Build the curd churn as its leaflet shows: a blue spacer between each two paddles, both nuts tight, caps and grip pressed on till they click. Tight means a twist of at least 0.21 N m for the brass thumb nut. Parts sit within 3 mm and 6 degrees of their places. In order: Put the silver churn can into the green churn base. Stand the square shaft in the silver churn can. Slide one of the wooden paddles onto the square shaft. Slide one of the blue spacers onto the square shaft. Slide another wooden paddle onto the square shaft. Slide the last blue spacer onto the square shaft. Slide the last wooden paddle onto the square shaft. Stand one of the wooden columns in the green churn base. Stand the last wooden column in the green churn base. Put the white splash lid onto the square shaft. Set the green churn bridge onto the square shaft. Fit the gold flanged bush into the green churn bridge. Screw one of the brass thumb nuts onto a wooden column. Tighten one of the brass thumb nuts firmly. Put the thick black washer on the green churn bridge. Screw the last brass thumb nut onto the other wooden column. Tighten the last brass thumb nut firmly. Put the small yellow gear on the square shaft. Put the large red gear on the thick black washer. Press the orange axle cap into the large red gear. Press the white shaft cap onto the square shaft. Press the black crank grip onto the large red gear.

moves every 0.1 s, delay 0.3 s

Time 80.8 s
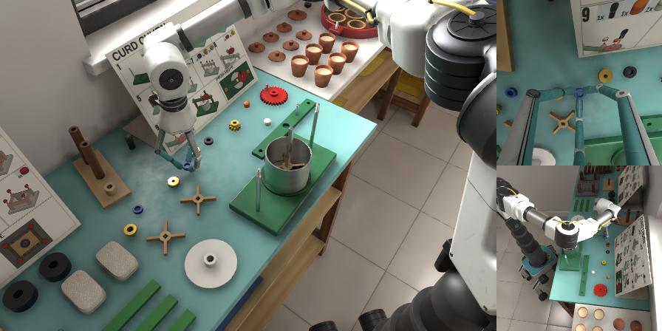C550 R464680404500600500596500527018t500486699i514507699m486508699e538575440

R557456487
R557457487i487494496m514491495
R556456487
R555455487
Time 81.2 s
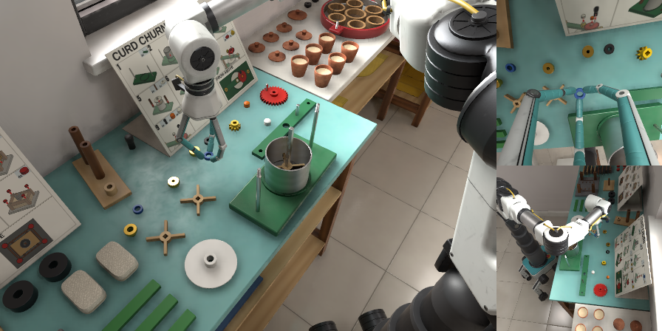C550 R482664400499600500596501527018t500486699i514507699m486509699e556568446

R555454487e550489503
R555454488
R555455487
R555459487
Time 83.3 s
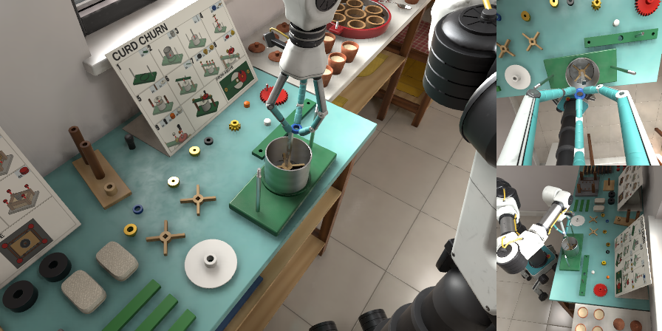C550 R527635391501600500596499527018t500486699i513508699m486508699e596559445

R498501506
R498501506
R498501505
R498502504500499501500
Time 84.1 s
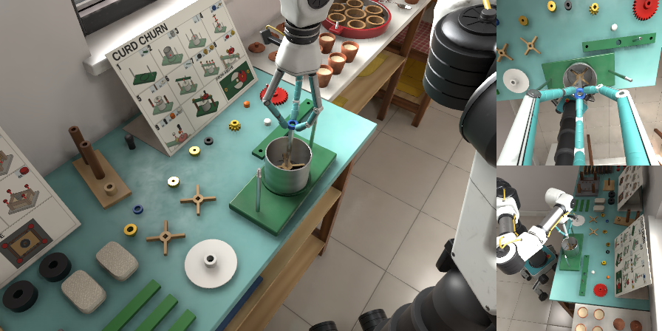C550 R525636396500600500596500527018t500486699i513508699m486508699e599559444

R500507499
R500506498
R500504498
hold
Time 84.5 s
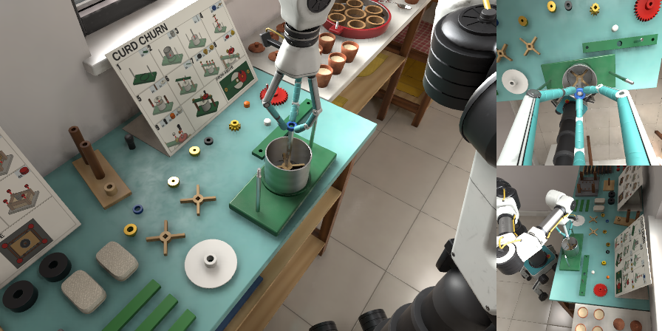C550 R525638396500600500596500528018t500486699i513508699m486508699e599558444

hold
hold
hold
hold
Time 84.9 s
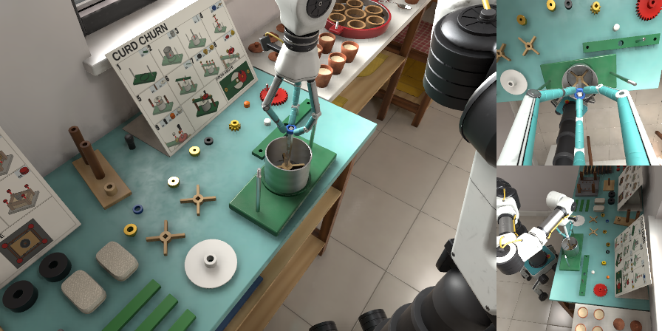C550 R525640396500600500596500528018t500486699i513508699m486508699e599558444

hold
R500500499
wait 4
R500511499
R499524499e496503501
R499536499e491503501
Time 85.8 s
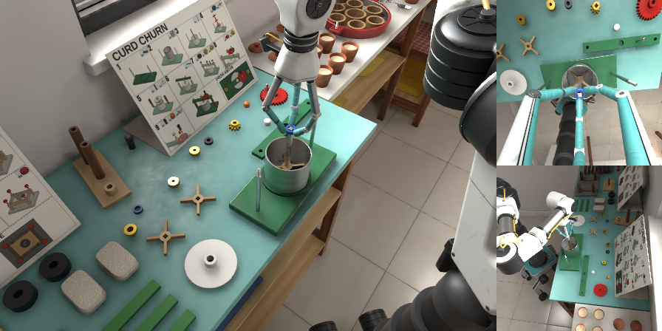C550 R525640396500600500596500528018t500486699i513508699m486508699e599558444

R499543499e489505502
R500546499
R501546499500500500500
R501541499
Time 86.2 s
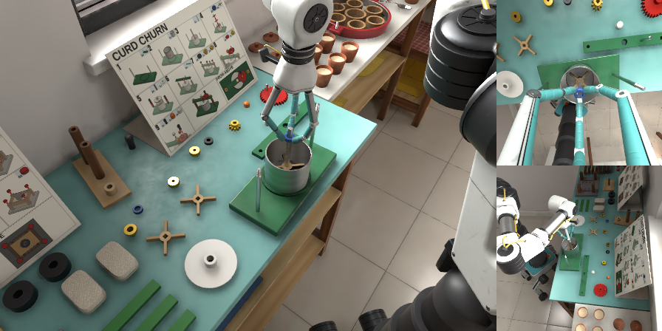C550 R525650396500600500596500528018t500486699i513508699m486508699e596559445

R501533499
R500521499
Rt499508498i488495496
hold
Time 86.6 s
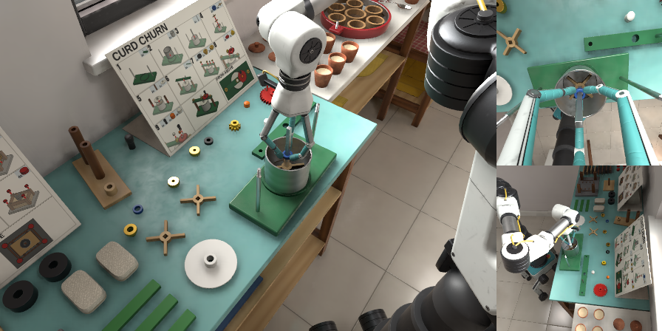C550 R525662396501600500596499528018t500486699i513508699m486508699e592560446

hold
hold
Rt499506498i491496497m511494496
Rt500502499i497499499m504498499
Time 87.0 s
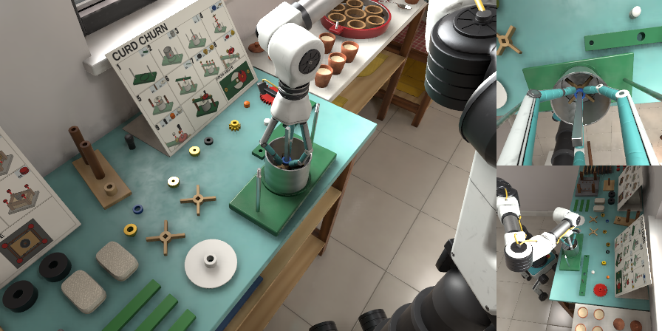C550 R525666396500600500596500528018t500486699i513508699m486508699e589560446

Rt500499500i501500500m499500500
Rt500499500i501501500m499500500
Rt500498500i501501500m499501500
Rt500498500i502501500m498501500
Rt500498500i502501500
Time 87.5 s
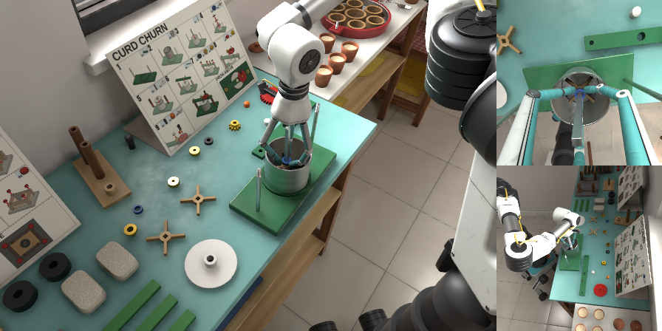C550 R525666396500600500596500528021t500484699i515509699m484509699e589560446

Rt500497500
R501497499
R501485499
R501470499e517499497
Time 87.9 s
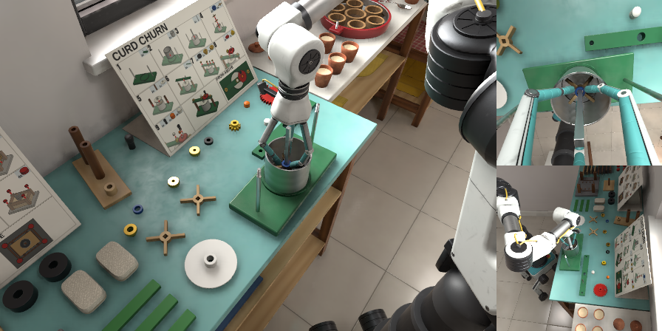C550 R525666396500600500596500528026t500482699i516510699m483510699e589560446

R501451498e524499496
R500438498
R501434498
R500438498
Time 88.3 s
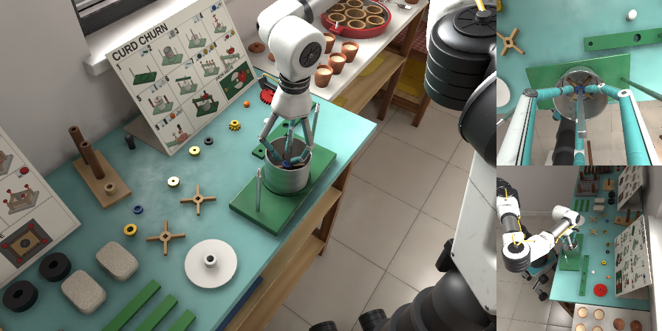C550 R525659396500600500596500528027t500480699i517510699m483510699e593560446

R495450496500498500500
R488464494500496500500t500498500i502501500m499500500e487503502
R476482491500492499500e468507507
R465499488500489499500t500498500i502501500m498501500e451510508
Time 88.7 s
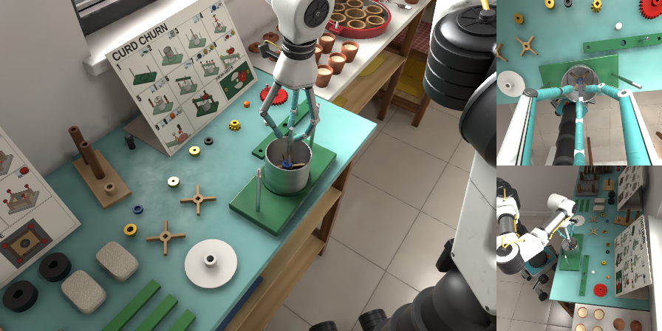C550 R525642396500600500596500528027t500480699i517510699m483510699e598559445

R455518485500486499500
R450533483500484500500t500498500i502501500m498501500
R447542482501483500500
R446546481501483501500t500498500m498501500
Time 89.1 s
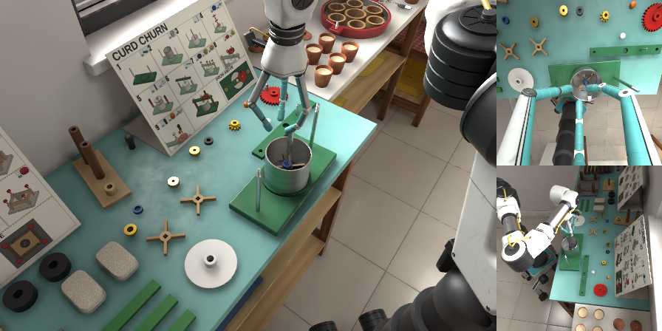C550 R515637393501600500593500538032t500478699i519511699m481511700e585561447

R446547481500484501500
R446548481500484501500t500498500i502501500
R447548482500484501500t500499500
R448549482500483501500i501500500
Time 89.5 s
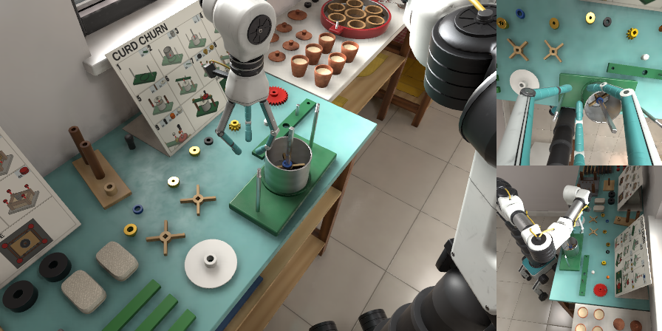C550 R500649388501600500585499552036t500476699i521512699m479512700e567564447

R449549483500483502500
R452548483500484502500
R461543486500487502500
R472536489500490501500
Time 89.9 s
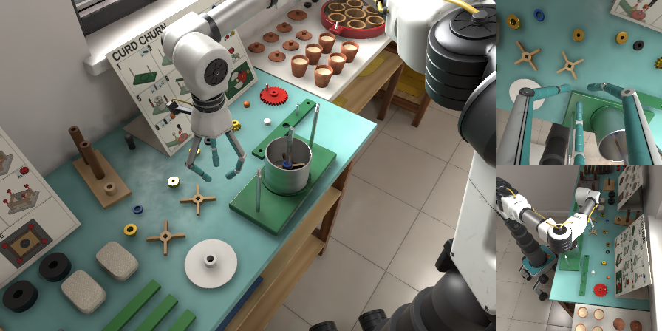C550 R481667382501600500573499568038t500474699i522513699m478512700e542573442

R484523494
hold
hold
R501500499
